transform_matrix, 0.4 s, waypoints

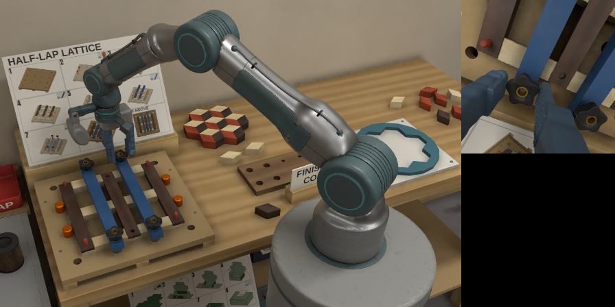R 624 355 95, 0 0 -100, -14 99 0, 39. Base. Camera -655 604 1077, 72 -34 -60, -41 -91 2
matrix: -0.990 -0.143 -0.003 0.624 -0.143 0.990 -0.004 0.355 0.003 -0.003 -1.000 0.095; gripper: 0.039
base: 0.000 0.000 0.000

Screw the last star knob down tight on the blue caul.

matrix: -0.992 -0.125 -0.003 0.623 -0.125 0.992 -0.004 0.356 0.004 -0.004 -1.000 0.095; gripper: 0.054
